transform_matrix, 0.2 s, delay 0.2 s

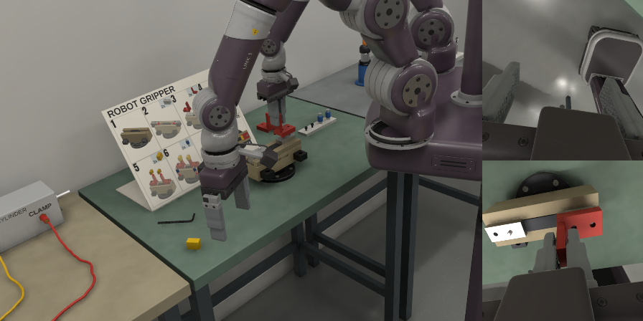R 445 -102 156, 1 0 -100, -40 -91 0, 14. L 323 433 207, 0 0 -100, 0 -100 0, 94. Base. Camera -99 1131 764, 42 -77 -47, -90 -42 -12
right matrix: 0.915 -0.404 0.007 0.445 -0.404 -0.915 -0.002 -0.102 0.007 -0.001 -1.000 0.156; gripper: 0.014
left matrix: 1.000 0.000 -0.002 0.323 0.000 -1.000 -0.002 0.433 -0.002 0.002 -1.000 0.207; gripper: 0.094
base: 0.000 0.000 0.000

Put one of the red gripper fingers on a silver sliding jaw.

right matrix: 0.915 -0.404 -0.001 0.444 -0.404 -0.915 0.003 -0.102 -0.002 -0.002 -1.000 0.149; gripper: 0.000
left matrix: 1.000 0.000 -0.001 0.322 0.000 -1.000 -0.001 0.433 -0.001 0.001 -1.000 0.207
